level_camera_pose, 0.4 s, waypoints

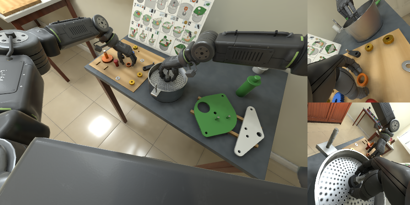R 62 412 361, 0 100 0, -89 0 46, 30, tips 13 19 104, 20 62 105, 5 61 105, -9 36 47, -18 36 42. L -138 466 507, 0 100 0, -100 0 9, 38, tips 13 -14 104, 20 -65 105, 5 -65 106, -9 -34 55, -18 -32 50. Base. Head 10 60. Camera 487, 0 87 50, 100 0 0
R515603340500600500411500546030t500500500i500500500m500500500r500500500l500500500 L466616377500600500400500509038t500500500i500500500m500500500r500500500l500500500 B500500500 E500500

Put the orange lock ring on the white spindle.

R516603340500600500411500546045t500492500i500506500m500507500r500499507l501498506 L465617377500600500400500509025t500492500i500508500m500509499
